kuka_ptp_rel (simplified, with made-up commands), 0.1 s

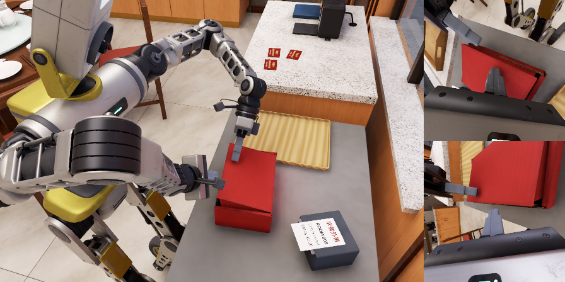R joints 121 -5 -139 123 -24 -24 23, 297 124 926, 11 74 -66, 41 -64 -65, 0. L joints 38 84 -52 125 111 -57 46, 325 216 928, 3 -63 -77, -30 73 -61, 0. Torso joints 415. Base. Camera 579 -376 1600, -36 64 -69, 89 46 -4

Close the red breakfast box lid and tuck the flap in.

R: PTP_REL {A1 -2.01, A2 6.52, A3 0.02, A4 1.31, A5 -3.35, A6 1.78, A7 0.80}
R: GRIP(0.2)
L: PTP_REL {A1 -0.82, A2 -0.32, A3 -0.69, A4 -0.29, A5 -0.76, A6 0.98, A7 -0.54}
SET_torso({t1 1.0})
